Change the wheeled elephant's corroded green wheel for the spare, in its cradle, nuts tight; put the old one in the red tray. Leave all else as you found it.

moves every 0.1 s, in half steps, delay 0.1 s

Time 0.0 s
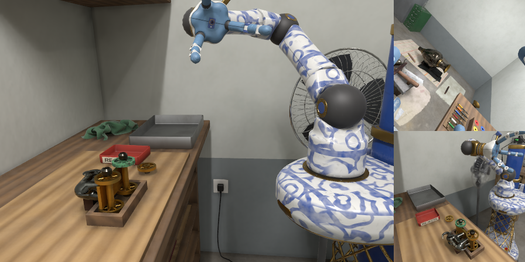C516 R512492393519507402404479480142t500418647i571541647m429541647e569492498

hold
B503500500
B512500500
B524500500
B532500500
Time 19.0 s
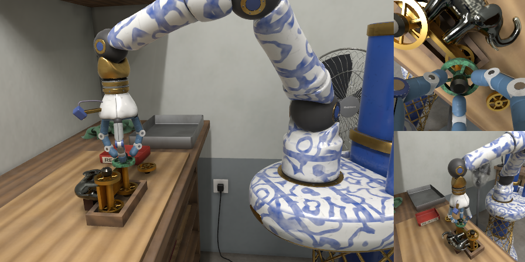C516 R453562421500600500493500600033t500475647i521512646m479512647e525479390

R500498500500612500500
R497500500501612498500
R499500502501612498500e487536467
R500500500500614500500t500503500i498499500m503498499
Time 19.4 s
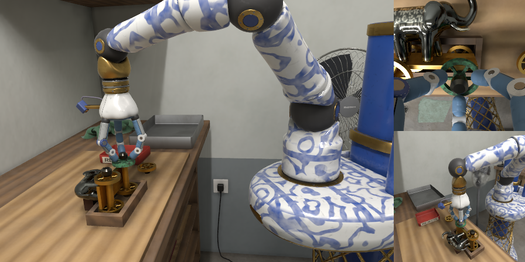C516 R453562421500600500569500572033t500475647i521513646m479512647e524485383

R501500498500614500500t500505500i496498500m505497499
R502500501500612500500m505497500e487540475
R499500502500614500500t500505500i496497500m504498500
R498500499500606500500t500505500i496497500m504498500
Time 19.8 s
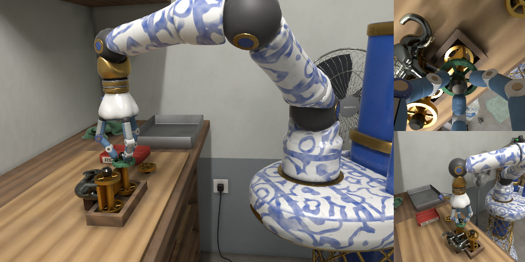C516 R453562421499600500600501497025t500479647i518511646m483510646e521493377

R500500500498568499500t500505500m505498500
Rt500505500i496498500m501500500
Rt500500499i498499500
Rt500505497i494497497m507495496
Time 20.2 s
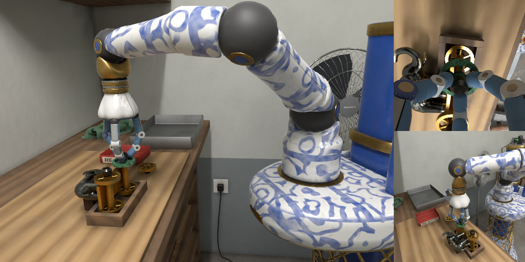C516 R453562421500600500586500449018t500483647i515509647m485510647e520497375

Rt500510495i489493493m513491492
Rm513491493
R500498500500494500500
R500498500500456500500i490494495
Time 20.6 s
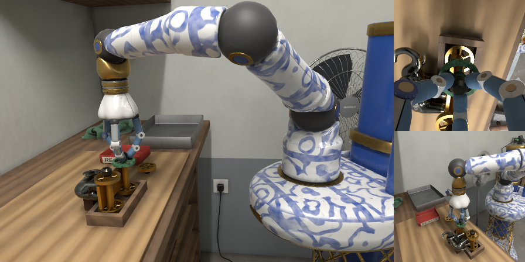C516 R453562421500600500586500450016t500484646i514508646m486509646e520497375

R499498502502414501500m511492494e507478513
R500498503502392501500m512492494
R500498500500388500500t500511495i488492493m514491492
R500498500500388500500t500512494i487491492m516490491
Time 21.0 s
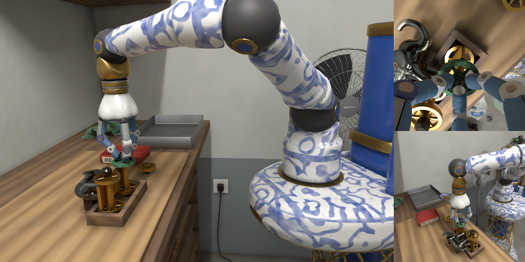C516 R453562421500600500600500509016t500484646i513509646m486508646e521493377

R500498500500388500500t500513494i487490492e510468523
R500498500499388502500m517490490
R500498500499388502500
R502498501499388502500
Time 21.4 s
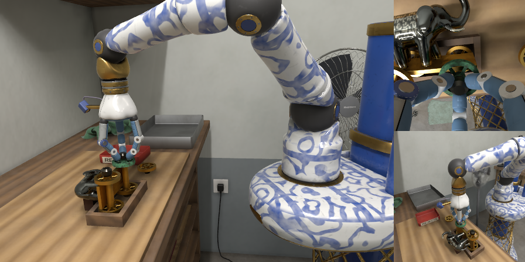C516 R453562421500600500562500579015t500485646i513508646m486508646e523486383

R502498501500390500500e508474529
R500498500500390500500
R500498500499388502500
R502498501499388502500
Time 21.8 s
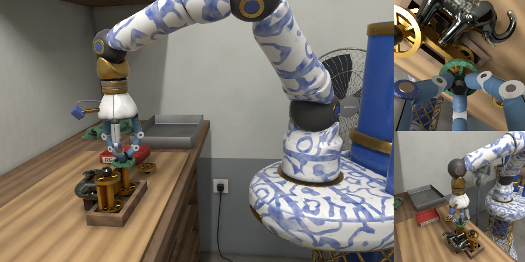C516 R453562421500600500485500599015t500484646i513508646m487509646e525480390

R502498501499390502500e507480530
R500498500500390500500m515490491
R500498500500388500500
R500498500499388502500
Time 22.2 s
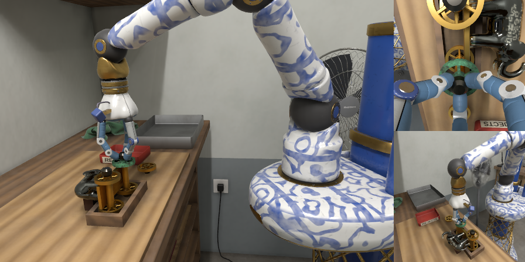C516 R453562421500600500418500557015t500484647i513508646m487509646e526475397

R502498501499388502500
R502498501499388502500e502488527
R502498501500388500500
R502498501500388500500
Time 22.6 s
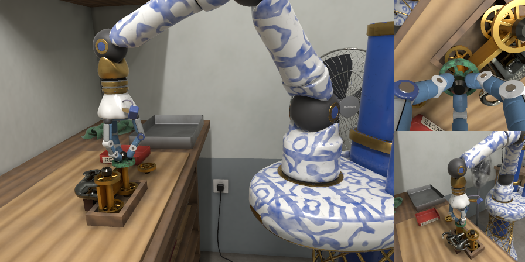C516 R453562421500600500402500479015t500485646i514508646m487509646e527472404

R500498500497388500500
R502498501497390500500
R502498501499388502500
R500500500499388502500e502496517
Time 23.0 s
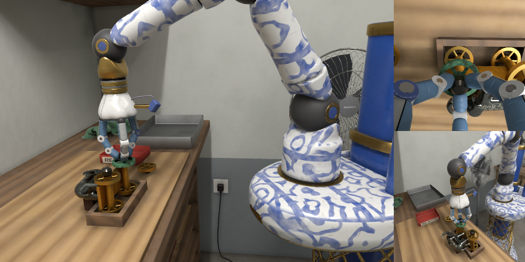C516 R453561421500600500448500414015t500485646i513508646m487509646e527470410

R500500500500388500500
R500498500500390500500
R500498500499388502500
R500500500499388502500t500513493i487489491m514489491
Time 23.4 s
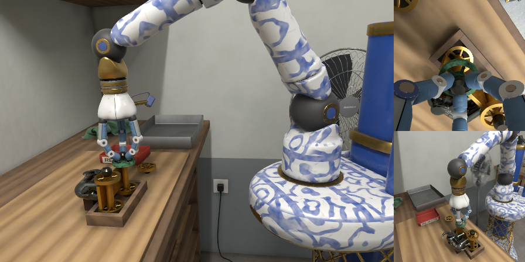C516 R453561421500600501527500404015t500485646i513508646m487509646e527469414

R500500500499388502500
R500498500497388500500
R500498500497394500500t500510495i490492494m511492494e500498513
R500500500499420502500t500504498i496497498m504497498
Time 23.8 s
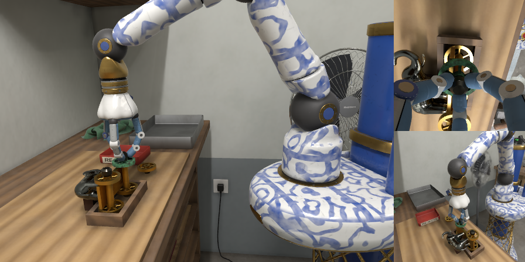C516 R453561421500600500589500454015t500484646i513508646m487508646e527468419

R500500500499450502500t500499500i500501500m500501500
R500500500500478500500t500499500i501501500m499501500
R500500500t500498500i502501500m499501500
Rt500498500i502500500m498501500
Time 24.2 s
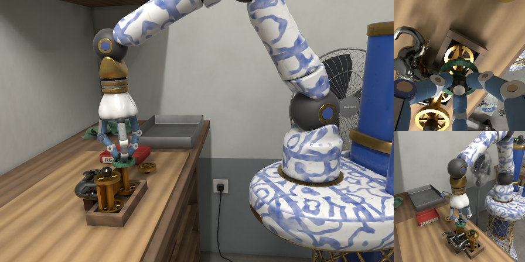C516 R453561421500600500599500484019t500483647i515510646m485509647e527468420

R500500500500508500500t500494500i505502500m495503500
R500500500500546500500t500494500i506503500m495503500
R500500500501588498500
R500498500501610498500m497501500
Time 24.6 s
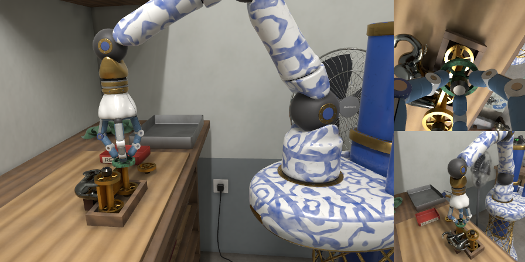C516 R453561421500600500593500463029t500477647i519512646m481512647e527468419

R500498500501614498500
R500500500501614498500
R500500500501612498500e499504474
R500500500501614498500
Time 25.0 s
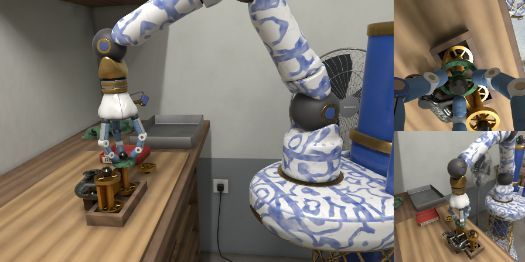C516 R453561421500600500535500406033t500476647i521513646m479512647e527469416

R500500500501612498500
R500500500501614498500
R502498501501614498500
R502498501501614498500e499508472
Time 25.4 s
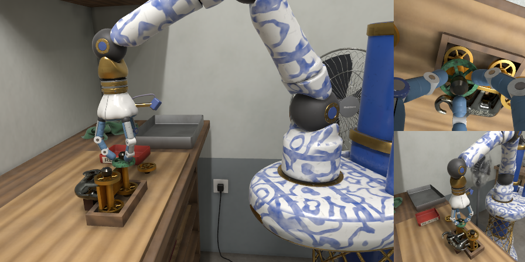C516 R453561421500600500454500411033t500476647i521513646m479512647e527470411

R499500502501612498500
R498500499503612500500
R500500500503614500500
R502500501500614500500
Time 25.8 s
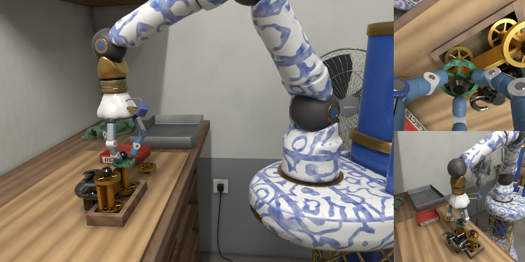C516 R453561421500600500404500474033t500476647i521513646m479512647e527471405

R500500500500614500500e499514469
R500500500501614498500
R500500500501614498500
R500500503500614500500
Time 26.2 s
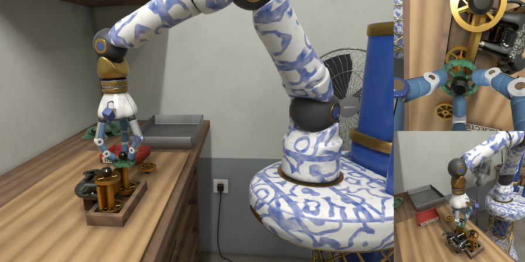C516 R453561421500600500416500554033t500476647i521513646m479512647e526474399

R500498500500612500500e495520464
R501500498500612500500
R500500500501614498500
R500500503501614498500
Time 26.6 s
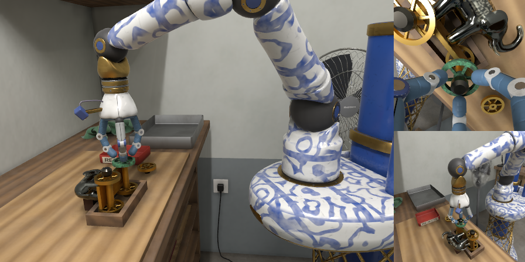C516 R453561421500600500483500599033t500476647i521513646m479512647e526478392

R499500502500612500500e492530464
R500500500500612500500
R500500500500614500500
R500500500501614498500e490534467
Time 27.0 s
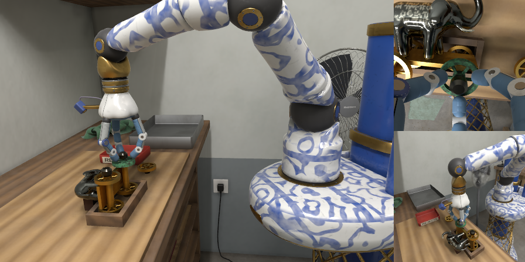C516 R453561421500600500561501579033t500476647i521513646m479512647e524484385

R500500500501612498500t500503500i499499500m502498500
R500500500501612498500t500505500i497498500m504497500
R502500501500614500500t500505500m504497500e488538473
R500500500500614500500t500505500i496498500m505498500
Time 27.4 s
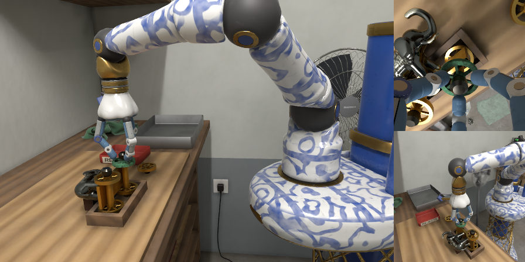C516 R453561421500600500600500508028t500479647i520512646m481511647e522491379

R500500500500604500500t500505500i496498500m505498500
R500500500500568500500t500505500i496498500m505498500
Rt500501500i496498500m502499500
R502500501t500500499i496498500m500500499
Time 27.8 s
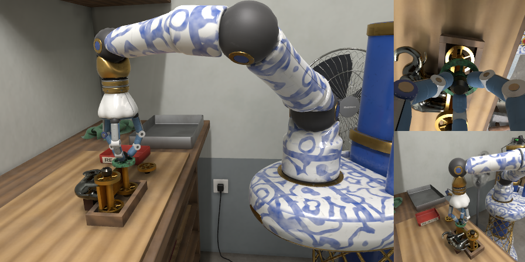C516 R453561421499600501586501449019t500483647i516509646m485509647e520497375

Rt500502499i500499500m502498499
Rt500507497i495497497m508495496
Rt500512495i490494494m515491493
Rt500515493i485491491m519489489
Ri486492492m518490490
R502498501500494500500
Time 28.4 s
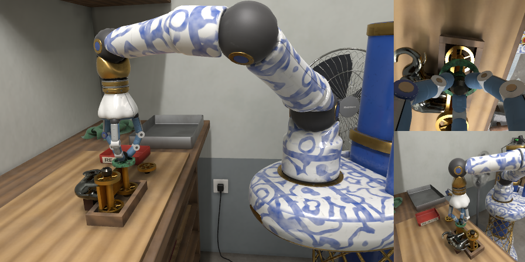C516 R453561421500600501586501449016t500484646i514508646m486508647e520497375

R502498501500456500500e501492506
R502498501500414500500
R502498501500392500500
R502498501500386500500
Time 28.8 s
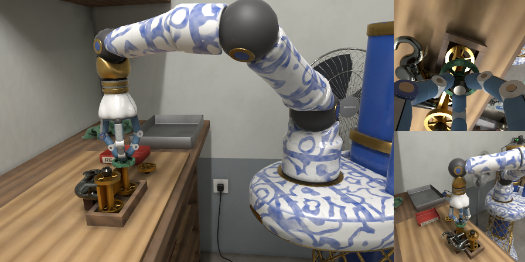C516 R453562421500600500597501478015t500485646i513508646m486508647e521495376

R502498501500388500500
R502498501500388500500e511468526
R502498501500388500500
R502498501500386500500
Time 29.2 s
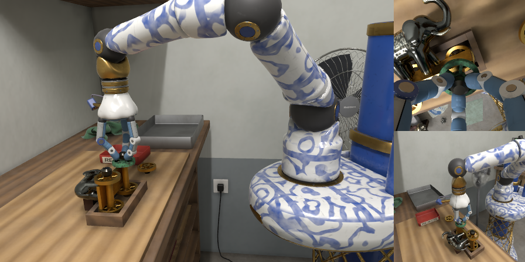C516 R453562421500600500583500556015t500485646i513508646m486507646e523487382

R500498503499386502500
R500498503499388502500e510472530
R502498501499388502500
R500498500500390503500i486491492m517493491
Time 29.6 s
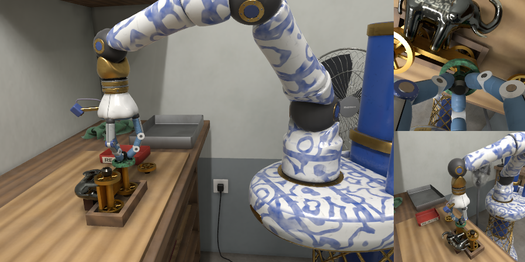C516 R453562421500600499515501599015t500485646i514508646m486507646e525481388

R500498503499388502500
R499498502500388500500
R499498502500388500500e503484530
R500498500499388502500
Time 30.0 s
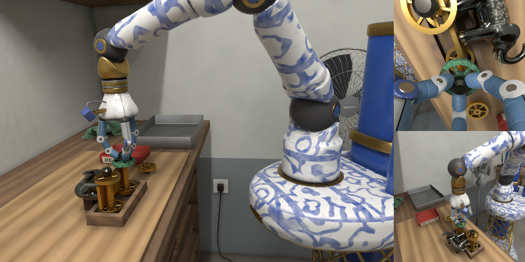C516 R453561421500600500438500579015t500485646i514508646m487507646e526475396

R500498500499390502500
R500498500499390502500
R500498500500388500500
R500498500500388500500e500492523
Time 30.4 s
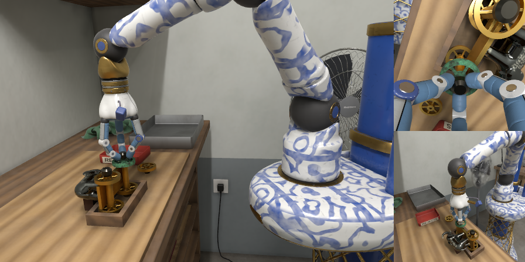C516 R453561421500600500400500509015t500485646i514508646m487508646e527472403

R500498500497388500500
R500498500497390500500
R500498500499390502500
R501498498499388502500
